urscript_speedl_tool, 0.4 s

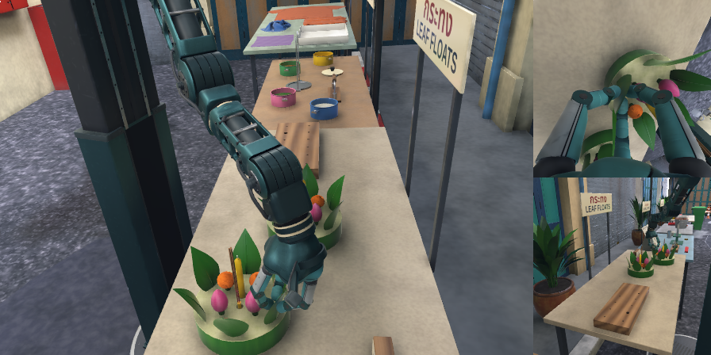R -27 537 509, -30 95 9, -78 -30 55, 8, tips 0 -11 152, 11 6 151, -11 6 150. Base. Camera 629, -4 50 87, 100 8 0

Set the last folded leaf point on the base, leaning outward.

speedl(in_tool([0.000, 0.000, 0.000, 0.00, 0.00, 0.00]), a=5)
rq_move(240)
set_thumb([0.000, -0.029, 0.012])
set_index([0.008, 0.019, 0.007])
set_middle([-0.005, 0.016, 0.005])
set_base([0.000, 0.000, 0.000])
